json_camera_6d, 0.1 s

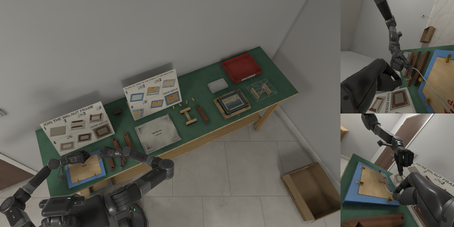R -477 307 1668, -58 34 74, -81 -32 -49, 0, tips 15 42 125, 17 51 126, 6 45 63, -10 43 56, -22 42 51. L -557 286 1620, 37 -16 91, -91 11 39, 0, tips 15 -41 125, 17 -50 125, 6 -45 63, -10 -43 56, -22 -42 51. Base. Camera 1709, 1 -46 -89
{"right": {"position": [-0.477, 0.307, 1.668], "rotation": [-0.073, 0.885, -0.460, -0.809, -0.322, -0.492], "gripper": 0.000, "thumb": [0.015, 0.042, 0.125], "index": [0.017, 0.051, 0.126], "middle": [0.006, 0.045, 0.063], "ring": [-0.010, 0.043, 0.056], "little": [-0.022, 0.042, 0.051]}, "left": {"position": [-0.557, 0.286, 1.620], "rotation": [0.160, 0.981, 0.106, -0.915, 0.107, 0.390], "gripper": 0.000, "thumb": [0.015, -0.041, 0.125], "index": [0.017, -0.050, 0.125], "middle": [0.006, -0.045, 0.063], "ring": [-0.010, -0.043, 0.056], "little": [-0.022, -0.042, 0.051]}, "base": [0.000, 0.000, 0.000]}

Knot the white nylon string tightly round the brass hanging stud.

{"right": {"position": [-0.477, 0.307, 1.669], "rotation": [-0.073, 0.885, -0.461, -0.809, -0.323, -0.491], "gripper": 0.000, "thumb": [0.016, 0.054, 0.120], "index": [0.019, 0.039, 0.121], "middle": [0.006, 0.045, 0.063], "ring": [-0.010, 0.043, 0.056], "little": [-0.022, 0.042, 0.051]}, "left": {"position": [-0.552, 0.302, 1.617], "rotation": [0.022, 0.996, 0.088, -0.886, -0.022, 0.464], "gripper": 0.000, "thumb": [0.016, -0.056, 0.120], "index": [0.019, -0.039, 0.121], "middle": [0.006, -0.045, 0.063], "ring": [-0.010, -0.043, 0.056], "little": [-0.021, -0.041, 0.051]}, "base": [0.000, 0.000, 0.000]}
